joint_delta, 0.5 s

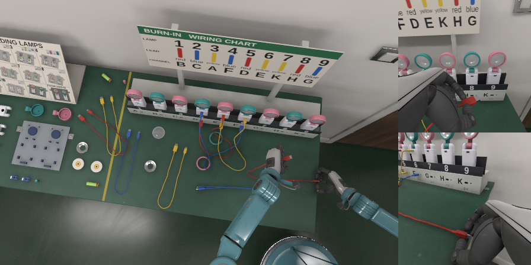R joints 45 3 -70 77 14 -41 81, 486 160 -3, -7 63 -78, 99 11 0, 11, tips 17 28 106, 17 66 107, 6 44 74. L joints 51 82 -51 112 69 -35 69, 524 343 190, 21 -58 -79, -94 -35 0, 4, tips 18 -33 106, 18 -60 109, 6 -44 68. Torso joints 299. Base. Camera 287 637 1357, 24 3 -97, 15 -99 1

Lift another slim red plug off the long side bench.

R499498498494502502499491t500506501i501492501m500500500 L500500500500501500499497t500499499i500504498m500500499 B500500500
